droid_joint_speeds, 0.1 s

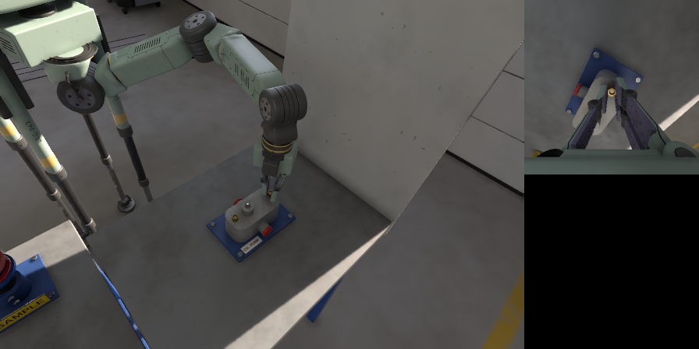R joints -46 113 93 77 67 92 -137, 806 56 930, 0 0 -100, 96 27 0, 11. Torso joints 589. Base. Camera 1012 -368 1501, -32 59 -74, 83 55 7

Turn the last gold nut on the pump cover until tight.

[-0.01, -0.13, -0.17, 0.00, 0.17, 0.13, 1.69, 1.00, 0.000, 0.000, 0.000, 0.00]
